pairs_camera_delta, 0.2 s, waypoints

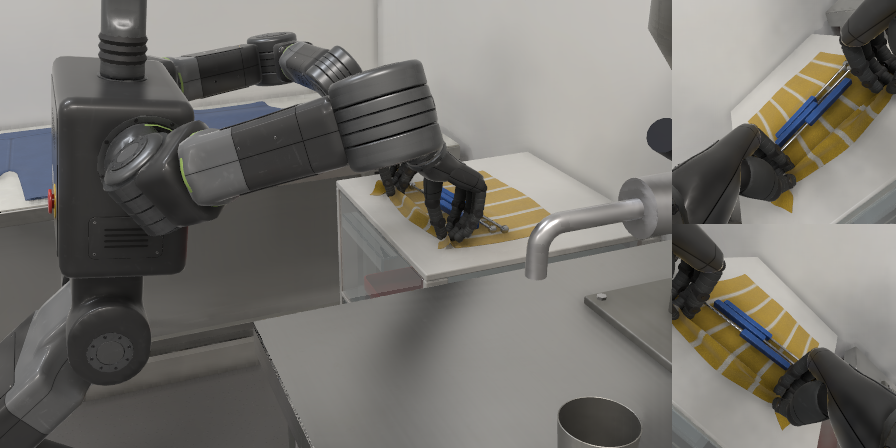R 168 7 1233, -1 92 40, 89 -18 43, 0, tips 15 37 125, 21 53 125, 4 48 126, -13 47 122, -28 49 110. L 104 -61 1390, 0 91 40, -98 9 -20, 0, tips 15 -36 125, 21 -50 126, 3 -48 126, -13 -47 122, -28 -49 110. Base. Camera 749, -3 -91 -41

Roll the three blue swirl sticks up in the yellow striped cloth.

R: position x=+12 y=-18 z=-1 rotation rx=-2.2 ry=-3.2 rz=+4.9 grip=+1 thumb thumb_x=+0 thumb_y=+6 thumb_z=+0 index index_x=+0 index_y=-5 index_z=+0 middle middle_x=+0 middle_y=-1 middle_z=+0 ring ring_x=+0 ring_y=+0 ring_z=+0 little little_x=+0 little_y=+0 little_z=+0 | L: position x=+12 y=-11 z=-1 rotation rx=-2.2 ry=-1.4 rz=+6.3 thumb thumb_x=+1 thumb_y=-19 thumb_z=-8 index index_x=-2 index_y=+11 index_z=-5 middle middle_x=+1 middle_y=+5 middle_z=-3 ring ring_x=+0 ring_y=+0 ring_z=-1 little little_x=+0 little_y=+0 little_z=+0 | base forward=+0 left=+0 turn_left=+0.0
